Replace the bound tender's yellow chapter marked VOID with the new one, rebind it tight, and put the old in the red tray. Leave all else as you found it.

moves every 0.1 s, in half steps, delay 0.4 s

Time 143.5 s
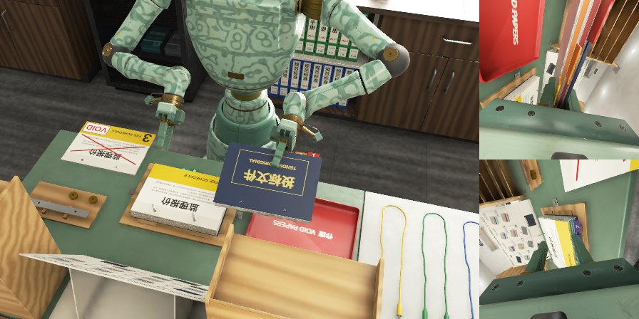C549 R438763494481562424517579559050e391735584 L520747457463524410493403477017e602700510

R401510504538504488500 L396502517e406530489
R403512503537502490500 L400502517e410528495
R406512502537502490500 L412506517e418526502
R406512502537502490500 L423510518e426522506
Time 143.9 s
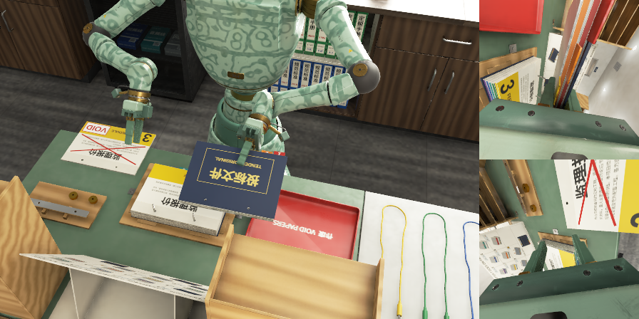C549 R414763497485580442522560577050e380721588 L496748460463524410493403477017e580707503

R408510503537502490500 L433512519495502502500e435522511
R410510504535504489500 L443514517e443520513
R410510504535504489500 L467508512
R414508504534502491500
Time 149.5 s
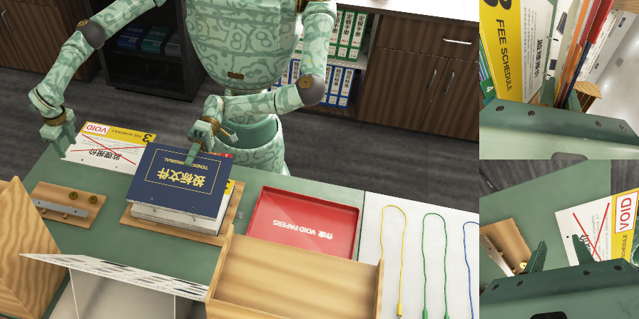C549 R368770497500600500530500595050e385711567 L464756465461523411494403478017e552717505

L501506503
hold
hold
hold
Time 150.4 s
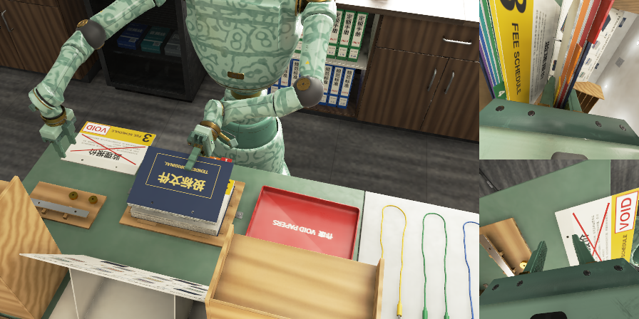C549 R368770497500600500530500595050e385711567 L464760465461523411494403478017e552719506

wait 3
L501496503
L501502503
L501508503
L502512501
L502512501
L501510503
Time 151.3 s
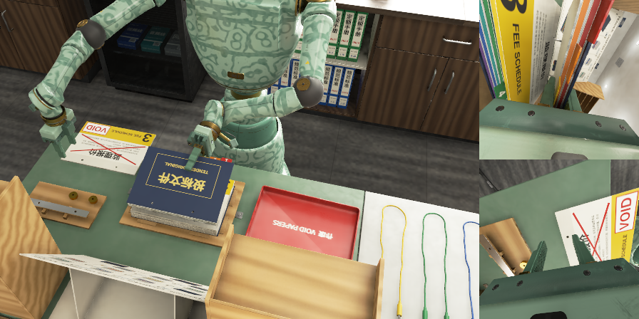C549 R368770497500600500530500595050e385711567 L464761465461523411494403478017e552719507

L501510503e494504503
Le495500502
L501498503
hold
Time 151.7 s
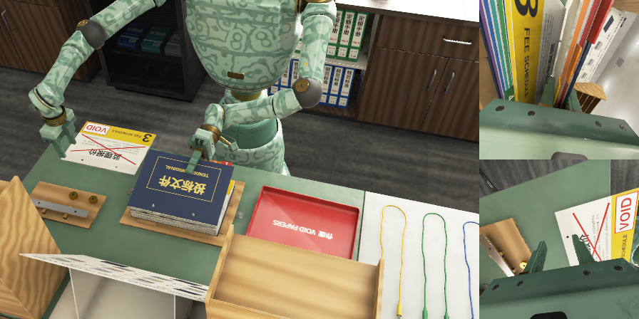C549 R368770497500600500530500595050e385711567 L465764465461523411494403478017e551721508

hold
hold
hold
hold
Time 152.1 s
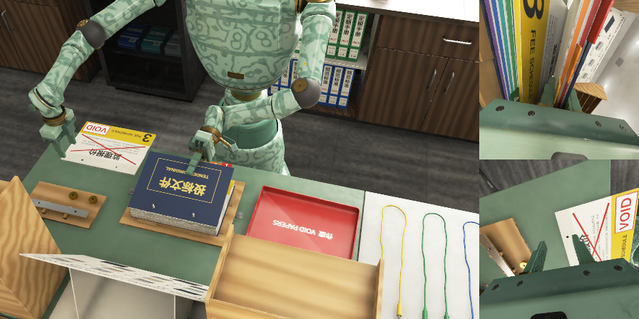C549 R368770497500600500530500595050e385711567 L464765465461522411494402479017e550721508

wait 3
L500486500497500501523
L501478503496500500526
L516488517496494498500
L532500533499488497503
L538506540502488496500
L536508539505488496503e517522511
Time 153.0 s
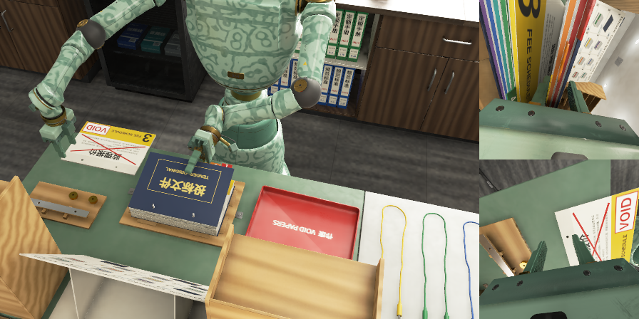C549 R368770497500600500530500595050e385711567 L464763465461521410494402480043e551720508

L531508535507488495500
L525508529507490495500
L516510517506494497500
L506510506
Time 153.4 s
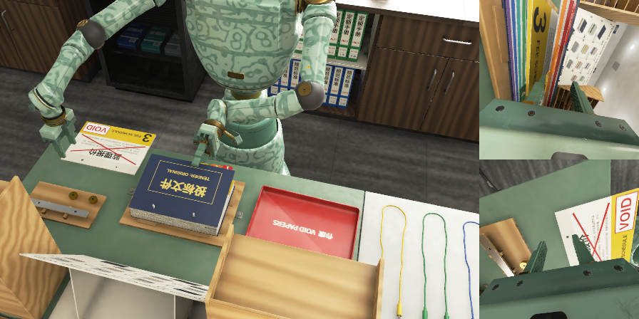C549 R368770497500600500530500595050e385711567 L471764472469522408494403478050e554726510

L502512501503498499500
L502512501504500497500
L502512501
L503510504503500499500
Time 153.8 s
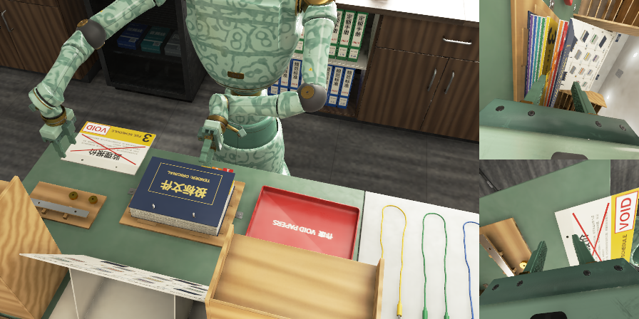C549 R368770497500600500530500595050e385711567 L475767476474527407492404474050e556729512

L506504519
L512500533503500499500
L515500540505500498500e512512507
L514500537505500498500e511510506
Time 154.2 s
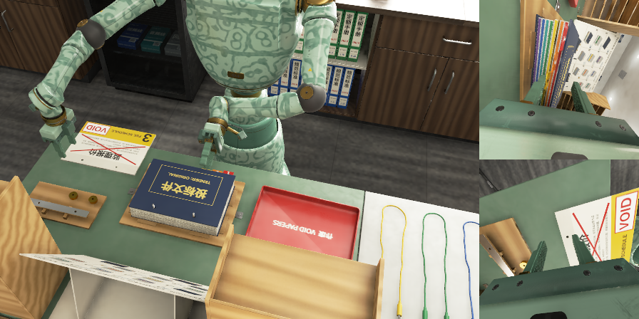C549 R368770497500600500530500595050e385711567 L475770476475530408491405471050e555730512

L508500523
hold
hold
hold
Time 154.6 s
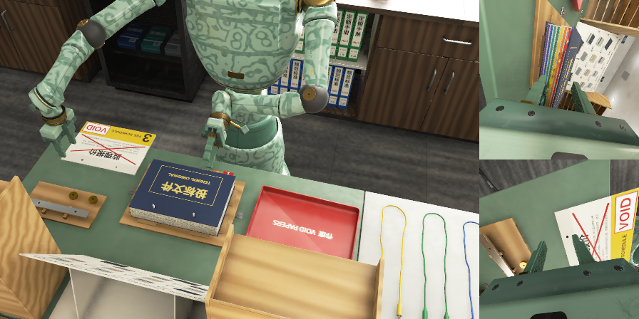C549 R368770497500600500530500595050e385711567 L478770483475533409490406468050e558732514

L540488489497500501500
L579478479495500502500e576478484
L595476475494500503500e590468484
L595476475494500503500e590464489
L592474472495498502500e588462492
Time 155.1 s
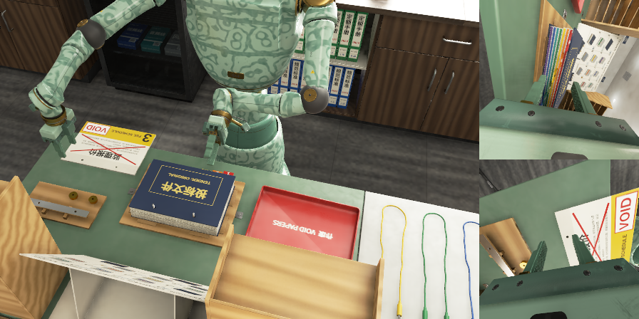C549 R368770497500600500530500595050e385711567 L479770484475533409491406468050e562732513

L591474469495496502500e583458497
L589474464495496502500e580454504
L589474461495496502500e575452508
L588474458494494499500e571452511
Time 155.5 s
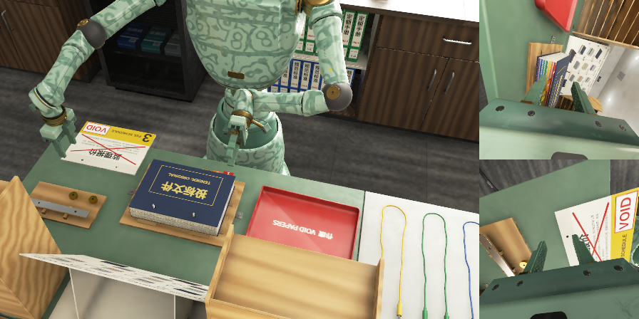C549 R368770497500600500530500595050e385711567 L499765479474529408492404472050e581724511

L585472455494494499500e567454515
L583472454496494500500e562454519
L584472452496492500500e558456524
L584472452494492499500e554460526
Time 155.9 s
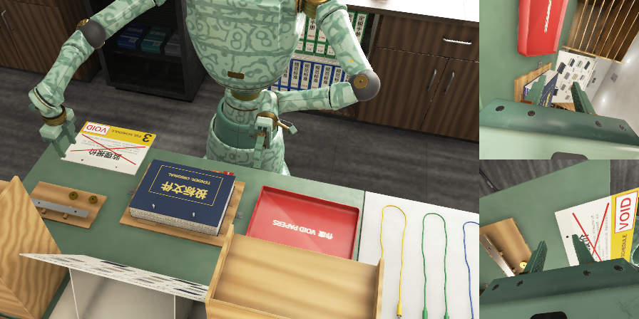C549 R368770497500600500530500595050e385711567 L519759471476525406494403476050e598714512

L578476455496494500500e547464527
L548486473497496501500
hold
L502498501
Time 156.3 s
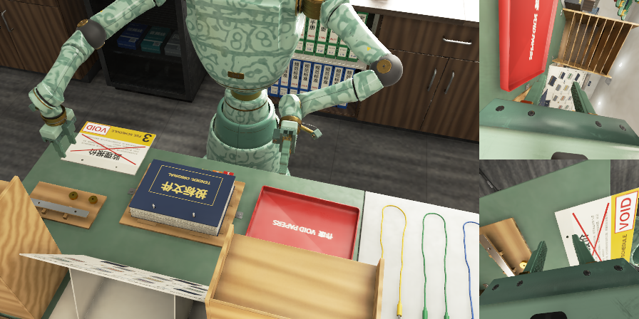C549 R368770497500600500530500595050e385711567 L538753460481521404495402480050e612704517

hold
hold
B502500500
B505500501
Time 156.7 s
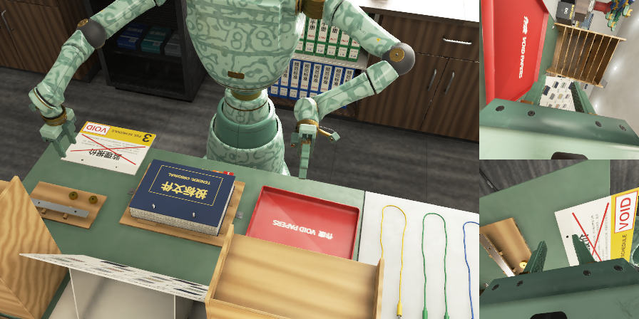C549 R368770497500600500530500595050e385711567 L546751455483519403495402481050e615701520

B508501502
B511501502
B514501502
B517502503
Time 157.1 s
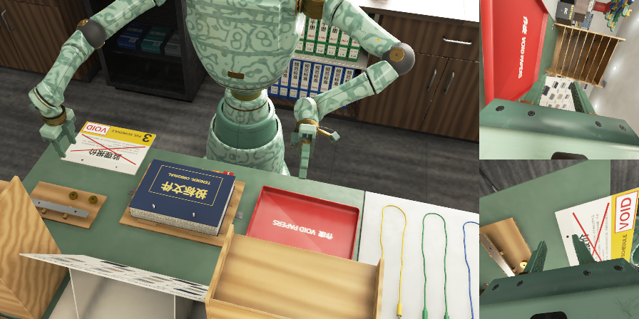C549 R368770496500600500530500595050e385711566 L546750455484519403495402481050e615701519

B520502504
B522502504
B523503504
B524503505
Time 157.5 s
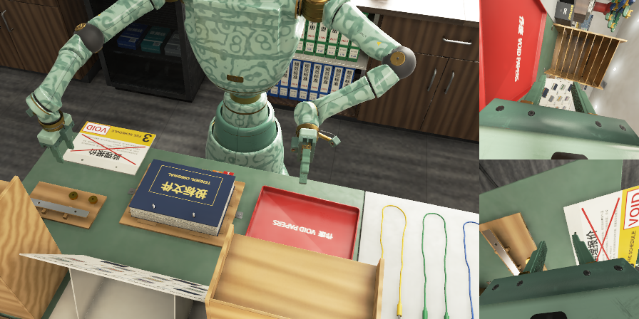C549 R368770489500600500529500596050e384711559 L546750449485519403495402481050e615701514

B525502505
B526502505
B525503505
B524503505
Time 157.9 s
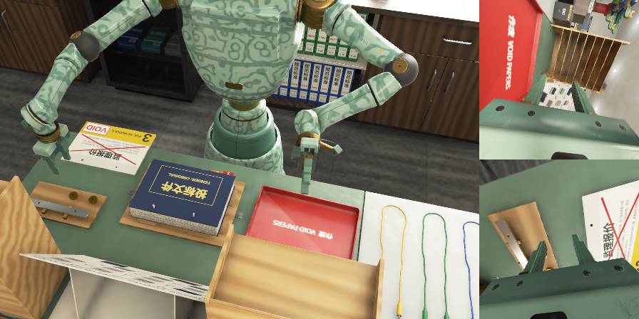C549 R368770477500600500528500596050e384711547 L547750439486519403496402481050e614701505

B524502504
B522502504
B520502504
B518502503
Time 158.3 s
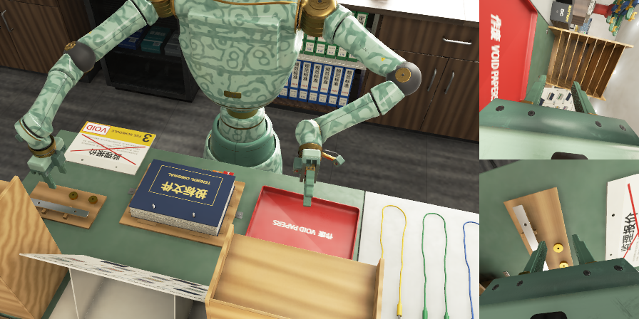C549 R368770463500600500527500596050e383711534 L548751429487519403496402481050e614701496

B515502503
B512501502
B509501502
B506501501
